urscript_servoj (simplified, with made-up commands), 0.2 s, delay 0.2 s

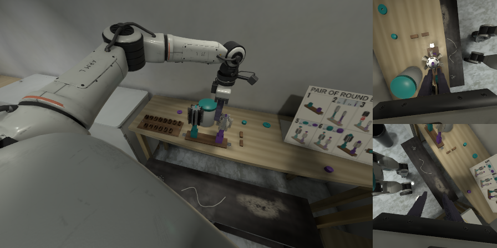R joints 118 64 -98 104 -65 89 -29, 443 -263 328, 9 28 -96, 95 -32 0, 51. L joints 101 31 -107 74 -78 82 -28, 559 202 184, 0 0 -100, -94 -35 0, 15. Torso joints 326. Base. Head 38 46. Camera 134 50 576, 55 43 -72, 61 -79 0
right: servoj([2.0610, 1.1167, -1.7157, 1.8153, -1.1399, 1.5485, -0.5081])
right: rq_move(154)
left: servoj([1.7677, 0.5378, -1.8614, 1.2963, -1.3561, 1.4372, -0.4968])
left: rq_move(224)
set_torso([0.326])
set_base([0.000, 0.000, 0.0000])
set_head([0.6609, 0.7996])

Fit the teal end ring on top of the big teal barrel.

right: servoj([2.0621, 1.1162, -1.7153, 1.8170, -1.1400, 1.5486, -0.5059])
left: servoj([1.8841, 0.6016, -1.8114, 1.3678, -1.3061, 1.5506, -0.4474])
set_base([0.000, 0.000, 0.0002])
set_head([0.6585, 0.8000])
